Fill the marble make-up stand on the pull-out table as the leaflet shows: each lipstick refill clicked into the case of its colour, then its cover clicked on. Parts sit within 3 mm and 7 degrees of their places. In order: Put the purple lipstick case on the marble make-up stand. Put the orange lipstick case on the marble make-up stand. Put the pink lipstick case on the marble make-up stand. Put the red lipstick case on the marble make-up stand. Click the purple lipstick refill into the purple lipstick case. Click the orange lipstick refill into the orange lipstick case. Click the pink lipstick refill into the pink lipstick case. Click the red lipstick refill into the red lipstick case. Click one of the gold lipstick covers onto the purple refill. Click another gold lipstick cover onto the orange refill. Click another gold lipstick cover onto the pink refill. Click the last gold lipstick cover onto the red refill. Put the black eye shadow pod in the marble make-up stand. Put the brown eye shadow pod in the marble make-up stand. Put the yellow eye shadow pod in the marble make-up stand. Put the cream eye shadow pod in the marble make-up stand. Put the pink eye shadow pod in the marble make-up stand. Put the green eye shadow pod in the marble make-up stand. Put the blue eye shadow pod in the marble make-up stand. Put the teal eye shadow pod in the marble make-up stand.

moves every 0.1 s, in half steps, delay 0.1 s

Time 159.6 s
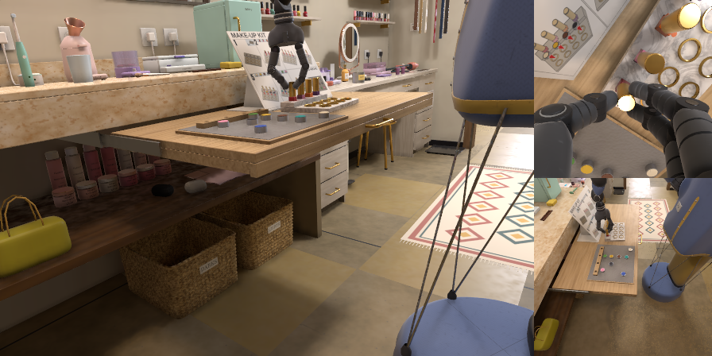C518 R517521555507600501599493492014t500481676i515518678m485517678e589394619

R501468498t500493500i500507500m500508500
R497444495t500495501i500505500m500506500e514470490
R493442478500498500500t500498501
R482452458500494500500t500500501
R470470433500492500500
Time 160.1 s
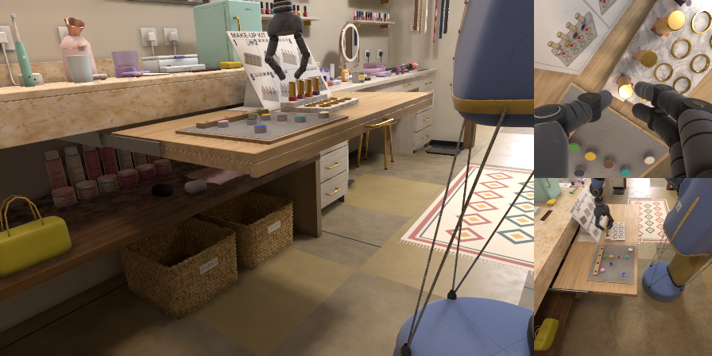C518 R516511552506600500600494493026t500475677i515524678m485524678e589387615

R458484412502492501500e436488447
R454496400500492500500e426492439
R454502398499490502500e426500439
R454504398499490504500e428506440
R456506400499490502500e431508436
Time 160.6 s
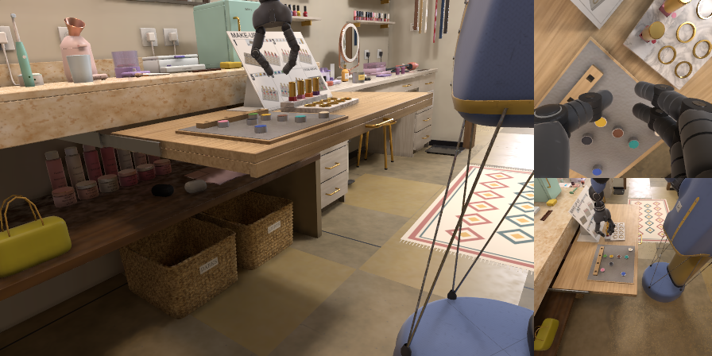C518 R503509525505600502600495503026t500475677i515524678m485524678e570385598

R454506400497490501500e433510435
R454508398497490503500e434512433
R454516400499492504500e435518431
R456528405499492504500e435526431
R466548421499492504500
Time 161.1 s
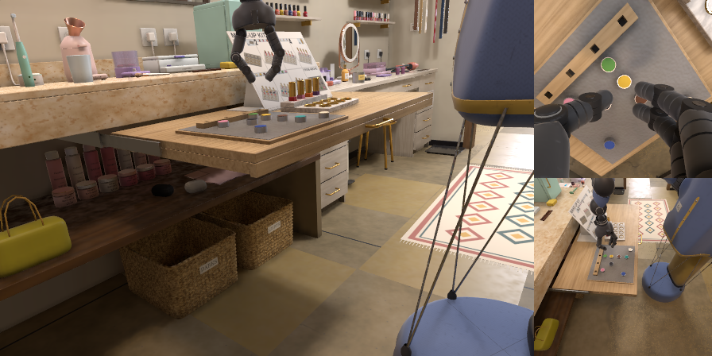C518 R491514498504600501599496511026t500475677i515524678m485524678e551388577

R475562443499492502500
R488560468499494502500
R496544488497496503500
R501522496
hold
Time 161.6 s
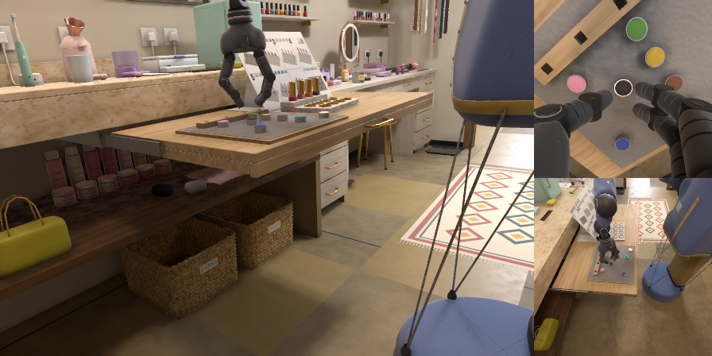C518 R487527490503600500599497516026t500475677i515524678m485524678e543397572

hold
hold
R499522497t500496500i500504500m500504500
R499544497
R501544498t500496500e484526492
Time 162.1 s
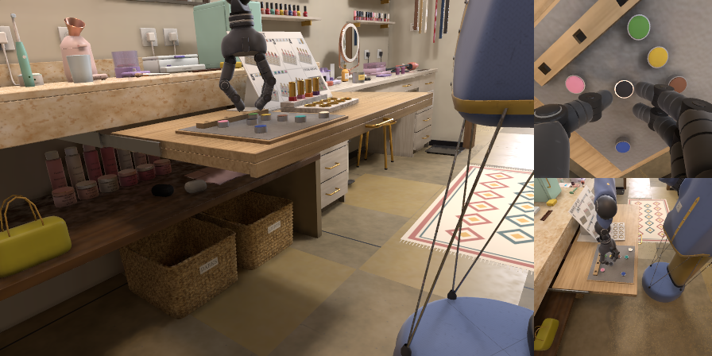C518 R487530490503600500599497516029t500474677i515525678m485525678e541400572

R501528498e490516492
R501510498502500501500e494512498
R503502499e496510501
Re497504501
hold
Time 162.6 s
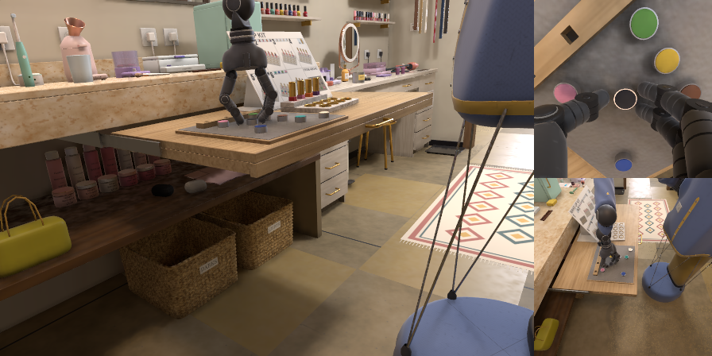C518 R487536490503600501599497516034t500471677i515528678m485528678e540402571

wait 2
Rt500505500i500495500m500495500
hold
Rt500506500i500495500
Rt500506500i500495500m500495500
Rt500506500i500495500m500495500
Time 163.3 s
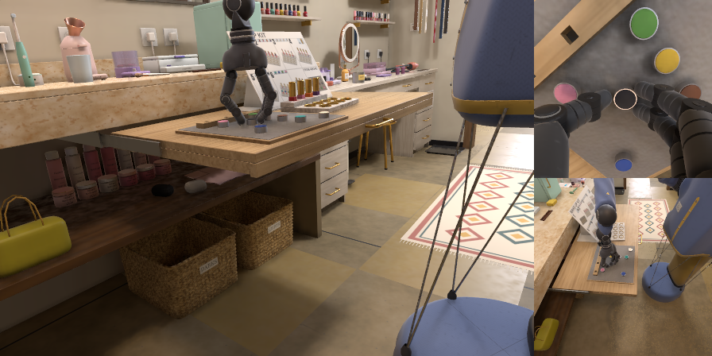C518 R487536490503600500599497516024t500476677i515522678m485523678e540402571

Rt500506500i500495500m500495500
Rt500503498i500499499m500499499
Rt500507497i500496498m500497498
Rt500511495i500494497m500494497
Rt500511496i500493498m500492498
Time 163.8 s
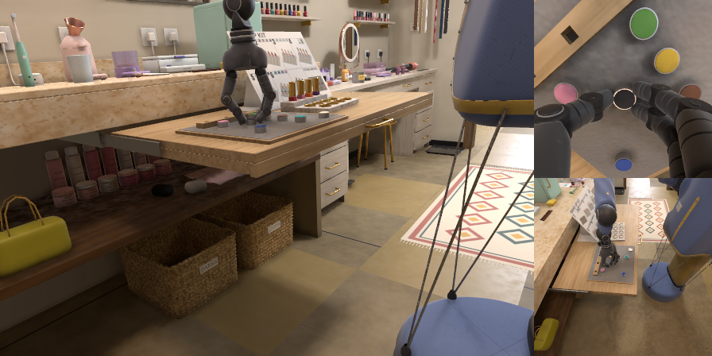C518 R487536490503600500599497516021t500477677i515520678m485521678e540402571

Ri500493498
hold
hold
hold
R501466498500498500500
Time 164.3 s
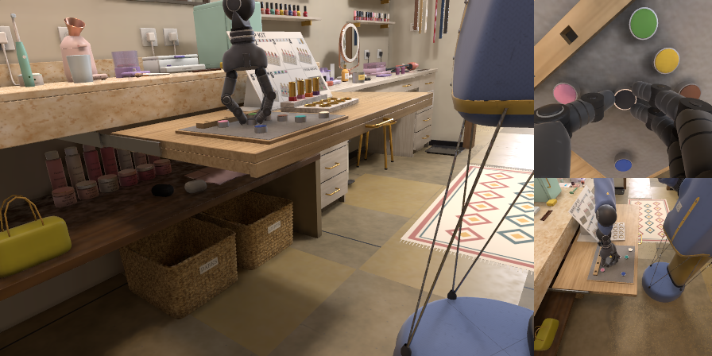C518 R487536490503600501599497516020t500478676i515520678m485521678e540402571

R503432499
R509410510500496500500
R521408524500492500500e546440520
R536420544500490500500
R550440563501490498500
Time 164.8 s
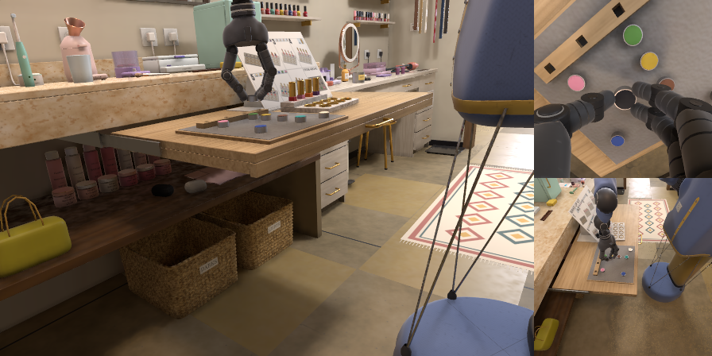C518 R490517494502600500598498521020t500478676i515520678m485521678e551387577

R558464577501490498500
R563480583501490498500e569482572
R566490586501490498500e571488571
R567494584501490498500e571494571
R567494584501490498500e574498569
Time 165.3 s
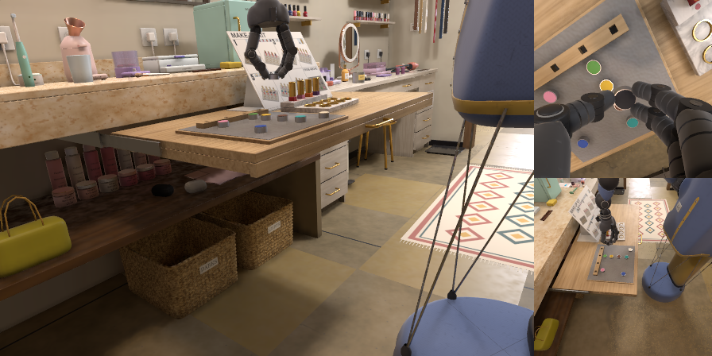C518 R508510519502600501595498531020t500479676i515520678m485521678e571382597

R569494584501488496500e576500568
R569494584501488496500e579502565
R567496584503490499500e583502562
R567494584503490499500e588506559
R567494584503490499500e592508559
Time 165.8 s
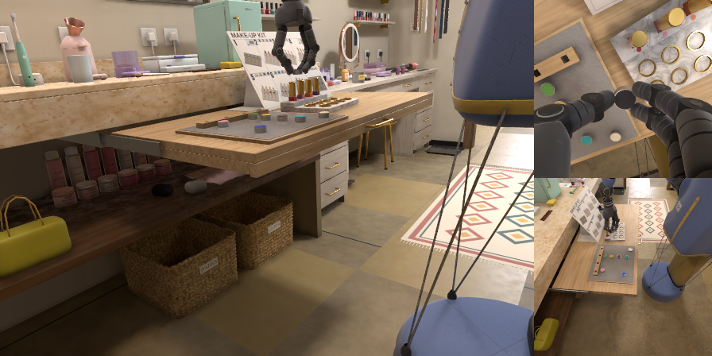C518 R526509543503600501591497541020t500479676i515520678m485521678e595382615

R569494584501490498500e595512555
R568494586501490498500e598514552
R567496584503490499500e598518548
R567496584503488499500e598524546
R562502578503490497500e592528542
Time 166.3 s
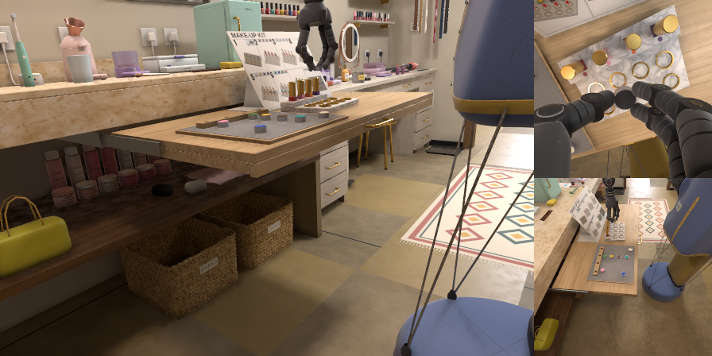C518 R543508565503600501587497549020t500479676i515520678m485521678e623386630

R556510572503492497500e581530536
R540518550503494499500e552530526
R521522526503496499500e522522516
R506516506t500508498m500492497
hold
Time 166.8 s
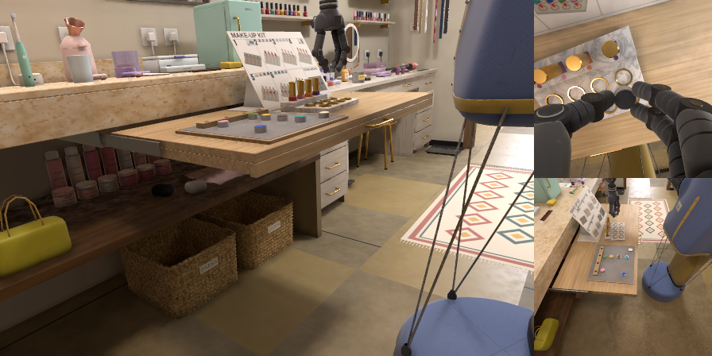C518 R554513579504600502584496555020t500479676i515520678m485521678e635392636

R501496498
hold
hold
hold
R499518496
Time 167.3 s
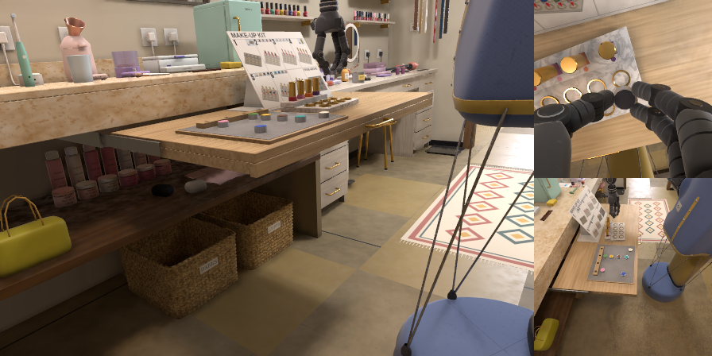C518 R554513580504600503584495554020t500478677i515520678m485520678e635392636

R497538495
R499550496
R501552498499500502500e487532513
R503550497e490530511
R501542496e490528509
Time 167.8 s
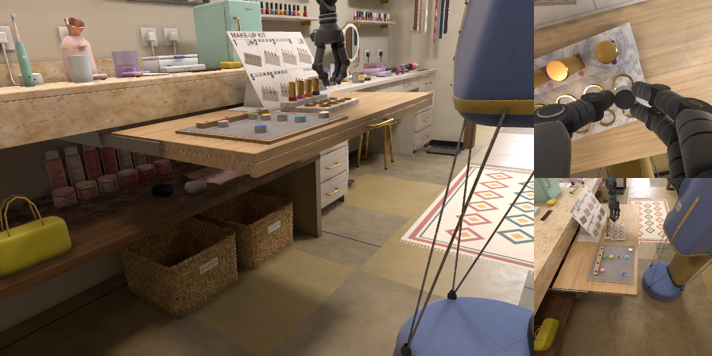C518 R553525579504600502584495554020t500478677i515520678m485520678e630398638

R501532496
R501520498
hold
R501500496
hold
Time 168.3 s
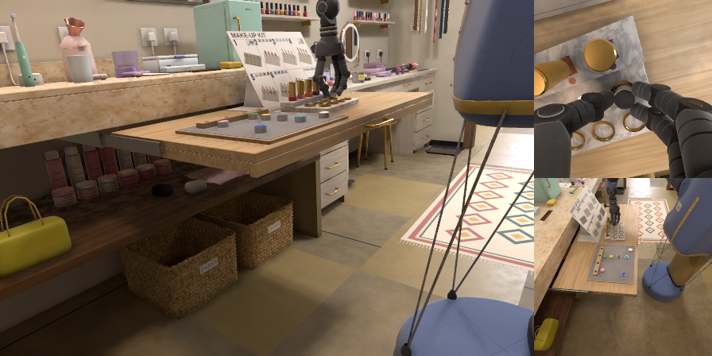C518 R553532579503600502584496554020t500478677i515520678m485520678e628402639

hold
R501498498
R500502500
R501504498
R501506498
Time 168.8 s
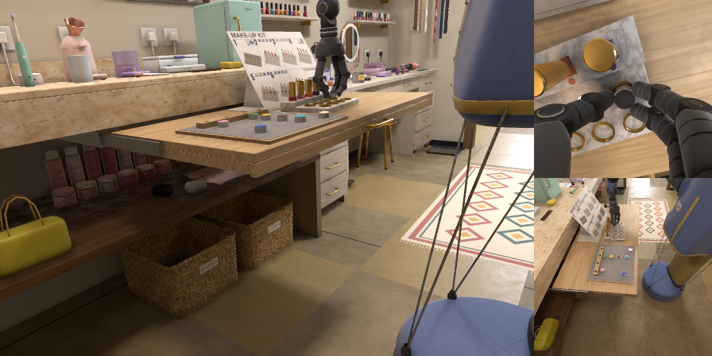C518 R553533579503600502584496554020t500478677i515520678m485520678e628402639

hold
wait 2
Rt500507498i500495499m500494498
Rt500502499i500498499m500498499
Rt500499500i500501500m500501500
Rt500498500i500502500m500502500
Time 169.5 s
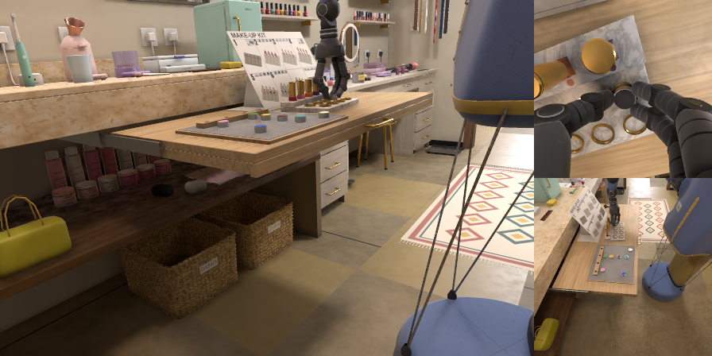C518 R553533579503600502584496554022t500477677i515520678m485521678e627403639

Rt500497500i500504500m500503500
Rm500503500
Rt500498500
hold
Ri500501500
hold
R501492498
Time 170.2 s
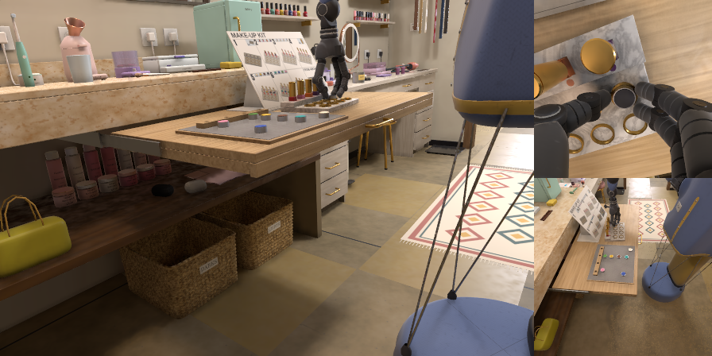C518 R553533579503600502584496554029t500473677i515524678m485525678e627403639

R501464496
R501434496e526470492
R501412496e534458488
R499408496e530458485
R491424482
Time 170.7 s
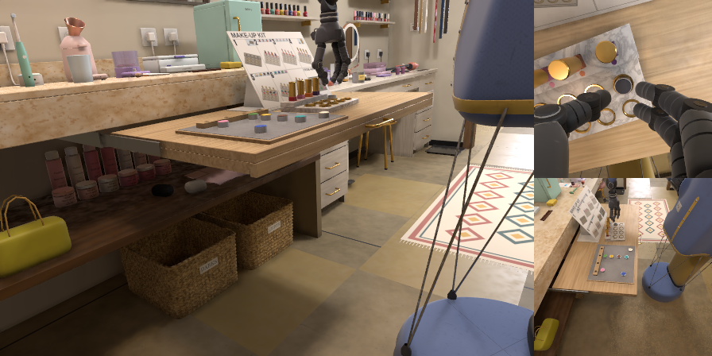C518 R553514579503600502584497554029t500473677i515525678m485525678e634394636

R481446464501498498500
R464468437501496498500
R451480414e419468464
R446492404498498499500e408472458
R447498402497496501500e407480456
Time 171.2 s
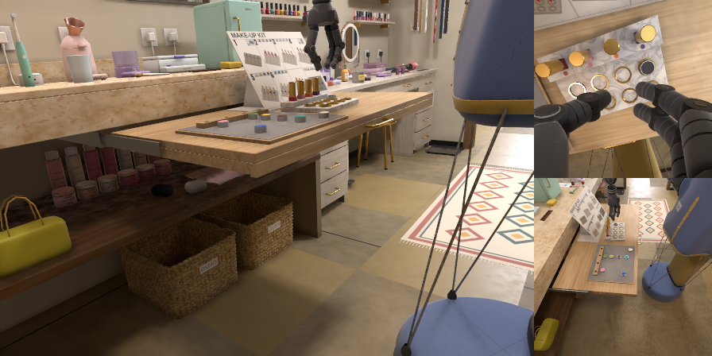C518 R542508559504600503582495557029t500473677i515525678m485525678e617384626

R447502402e405488455
R449504402497496501500e407492451
R447504400
R447504400499496502500
R447504402499496502500e414500443
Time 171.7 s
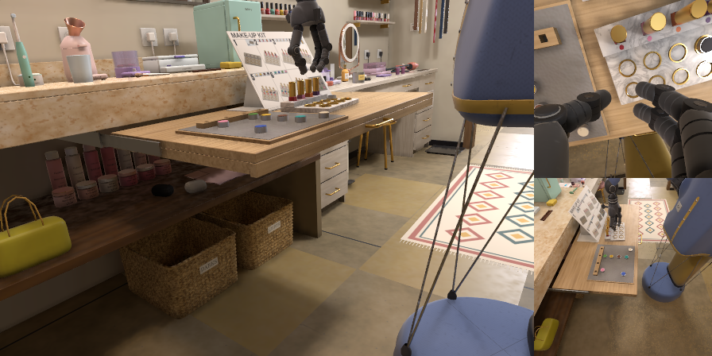C518 R527510532503600503580496560029t500473677i515525678m485525678e589380610

R447504402e417500438
R447504402497496501500e421502435
R447506402e421508433
R448514404499496502500e421516433
R451528407e423524436
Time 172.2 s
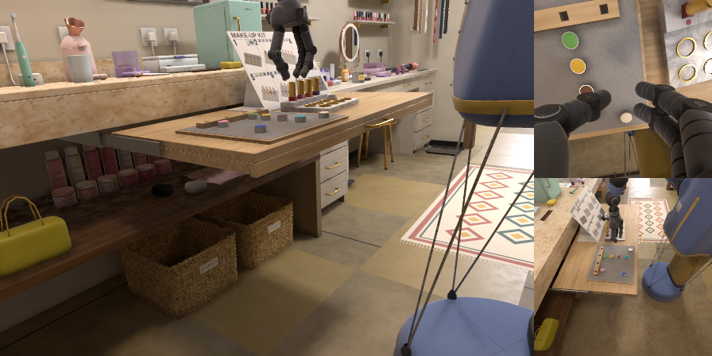C518 R513513506503600503578496562029t500473677i515525678m485525678e566380590

R461546423497496501500e429536447
R469560443e439544462
R483558469
R496546488
R501524498
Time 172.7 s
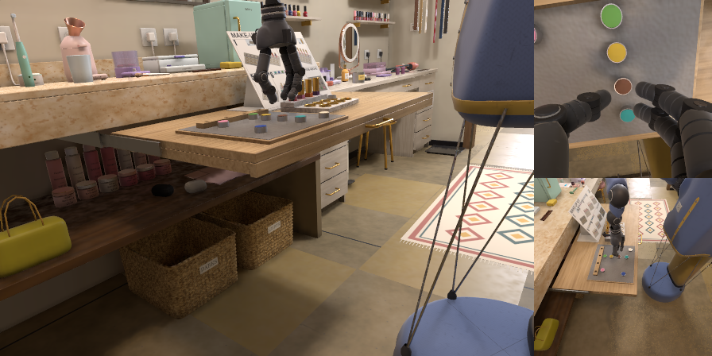C518 R507527496503600502577496563029t500473677i515525678m485525678e551389579

R503504499499498502500
hold
hold
R499522497t500498499i500503500m500503500
R499542497
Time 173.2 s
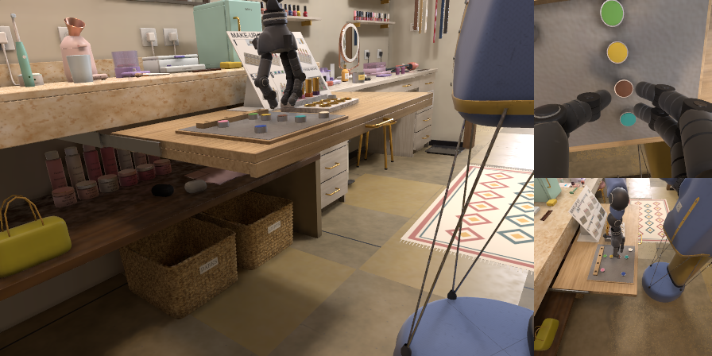C518 R507531496503600501577497564031t500473677i515526678m485526678e550391580

R499542497
R501528498t500499500
R503514497
hold
hold
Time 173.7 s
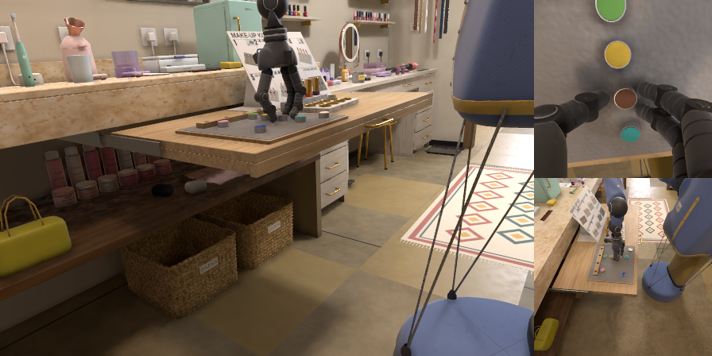C518 R507536496503600501577497564034t500471676i515528678m485528678e547396579

hold
Rt500504500i500495500m500495500
hold
Rt500505500m500495500
Rt500504500i500495500m500495500
Rt500504500i500495500m500495500
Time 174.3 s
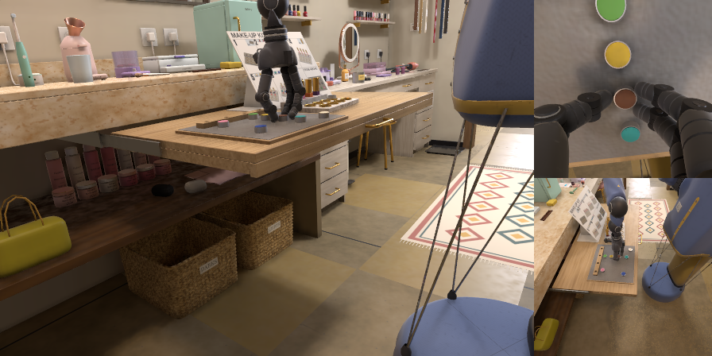C518 R507536496503600501577497564024t500476676i515523678m485522678e547396579

Rt500499500i500495500m500495500
R501498498t500502499i500499499m500499499
Rt500506498i500497498m500497498
Rt500511497i500495498m500495498
Rt500511497i500494498m500494498
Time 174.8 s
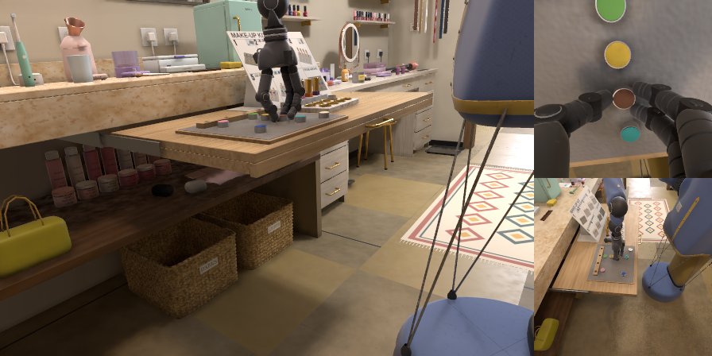C518 R507536496503600501577497564021t500478676i515521678m485520678e548396580

Rt500509497i500493498
Ri500492498m500493498
hold
hold
R501468498
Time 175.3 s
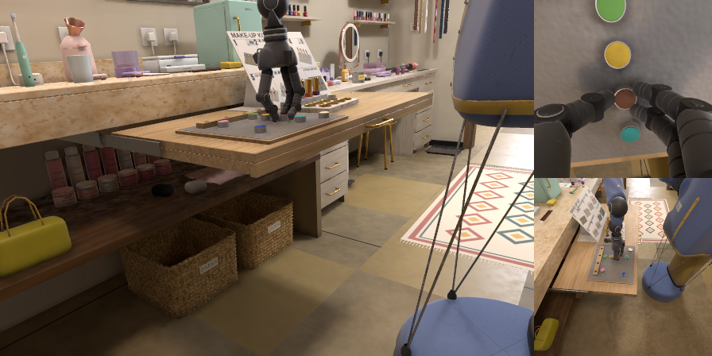C518 R507536496503600501577497564020t500478676i515521678m485520678e548396580

R502436501e527456501
R508414509502496501500
R514408520502492501500
R526420543500492500500
R537438565501492498500
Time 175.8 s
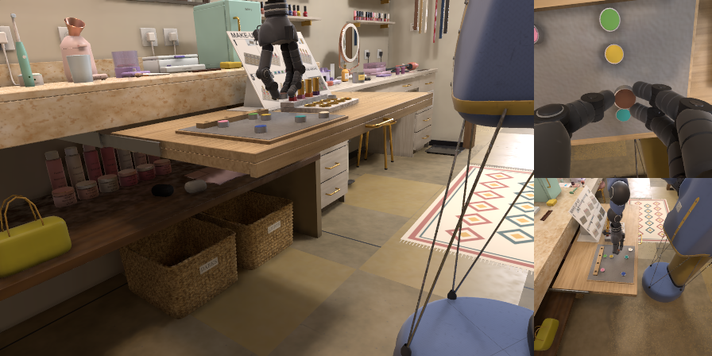C518 R510516501502600502574497567020t500478676i515521678m485520678e560382584

R545458579501492498500e576474564
R550476584501490498500e575484566
R551488587501490498500e576494568
R553492588501492498500e577500566
R550492589503492499500e579502565
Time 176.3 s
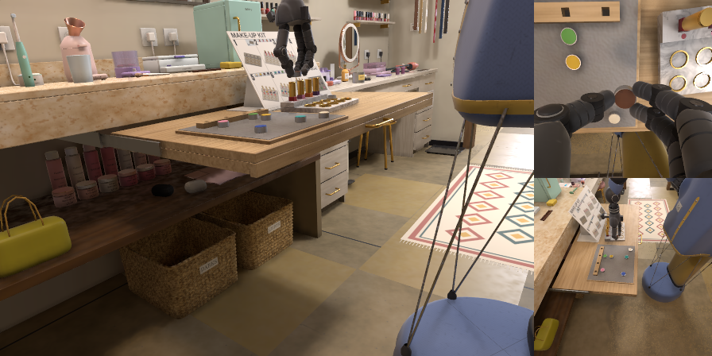C518 R523509525502600502568497573020t500478676i515521678m485520678e582378603

R552492589503490499500e582506564
R552494589503490499500e585508561
R552494589503492499500e588510557
R551496587503492499500e587514555
R551496587503490499500e588518551
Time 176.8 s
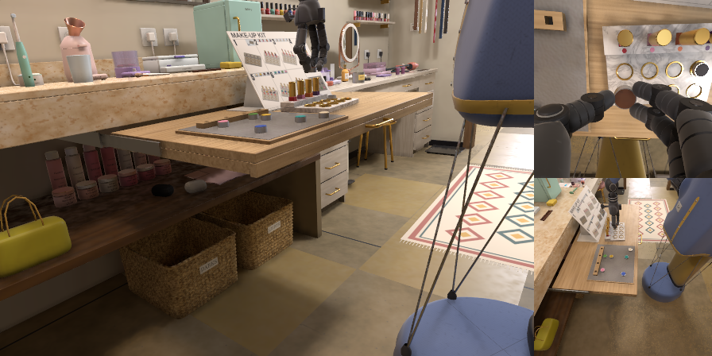C518 R537508550501600503562497579020t500478676i515521678m485520678e606380620

R550502582503492499500e583522547
R543510574503494499500e573526541
R528518549503494499500
R516522527
R506514508
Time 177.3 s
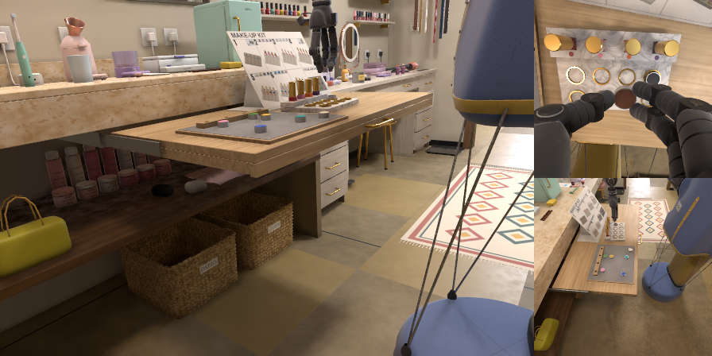C518 R546511567502600503557497582020t500478676i515521678m485520678e622386629

hold
hold
hold
R499520496
R497542495
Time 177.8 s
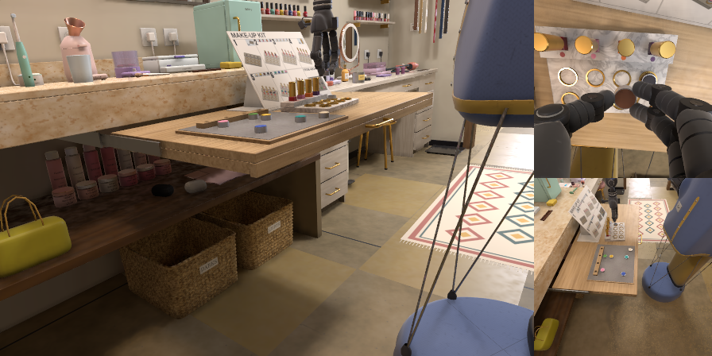C518 R546515568502600504557496582020t500478676i515521678m485520678e621387630

R499554497e474530508
R501556498e476530509
R501552496e479536512
R503548497e483552518
R503536499e491554520
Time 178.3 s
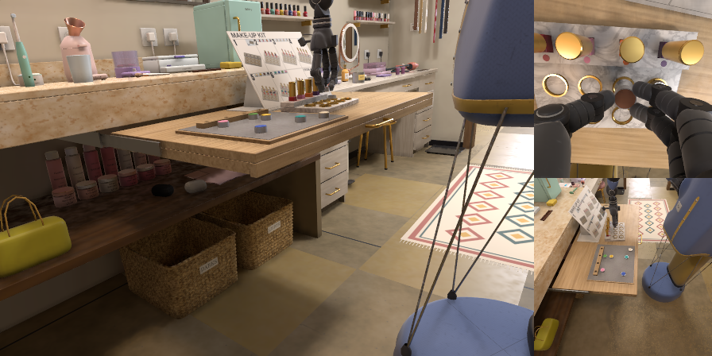C518 R546530568502600504557495582020t500478676i515521678m485520678e614396632

R501524498500500500500e495546520
Re498528512
R501500496
hold
hold
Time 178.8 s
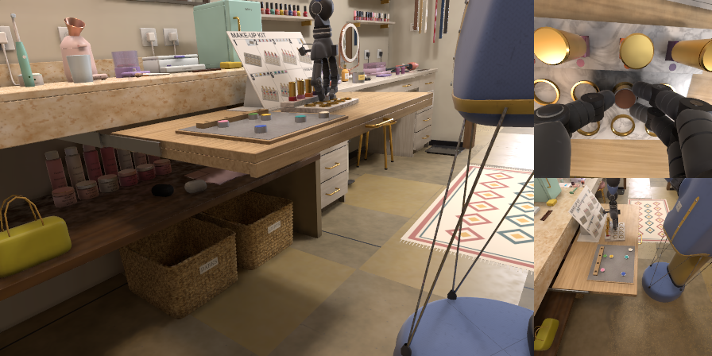C518 R546533568503600504557495582020t500478676i515521678m485520678e612402634

Rt500507498i500494498m500496499
Rt500502499i500498499m500499499
Rt500499500i500501500m500501500
Rt500498500i500502500m500502500
Rt500497500i500503500m500503500
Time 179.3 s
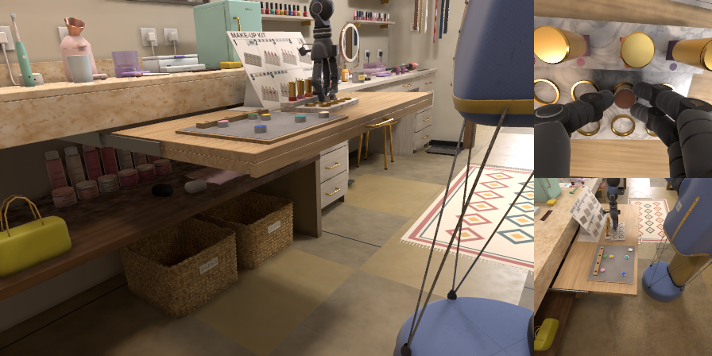C518 R546533568503600504557496582023t500477676i515522678m485521678e612402634

hold
Ri500502500
Rm500501500
Rm500501500
Rm500501500
R501492498t500499500
R501466498m500501500
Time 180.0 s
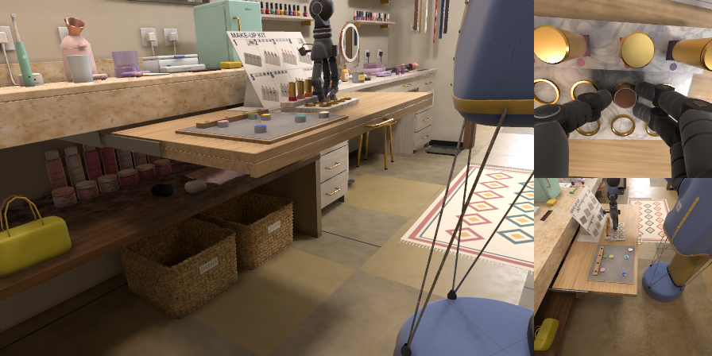C518 R546533568503600504557496582028t500474676i515525678m485524678e613402634

R501436498
R501414496e537456491
R499408496e534452486
R489422483e514460484
R478446471e488470479
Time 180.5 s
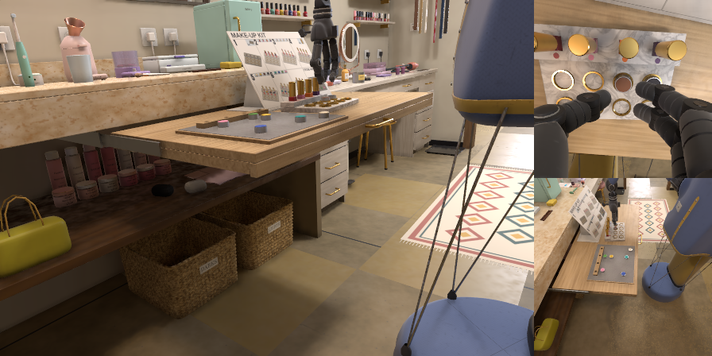C518 R545513566502600504557496582029t500473677i515525678m485525678e620390631

R459468448e451474471
R442480428500500500500e421478458
R436492415e409484452
R433500412e407492451
R435502412e407498450
